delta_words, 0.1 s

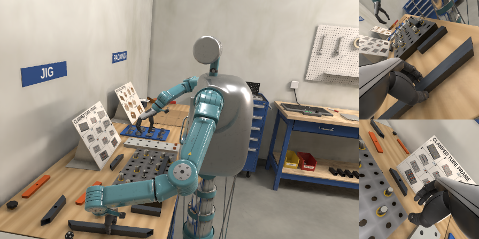R -149 564 1489, 0 100 0, -97 0 -23, 30, tips 15 24 124, 24 70 125, 7 70 125. L -191 713 832, 0 100 0, -4 0 -100, 20, tips 15 -30 124, 24 -66 125, 7 -66 125. Base. Camera 733, 3 30 95, 100 -10 0

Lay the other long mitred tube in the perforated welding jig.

R right 0 close 1t500499500i500500500m500500500 L up 22 close 15t502482493i499509497m499510496 B500500500
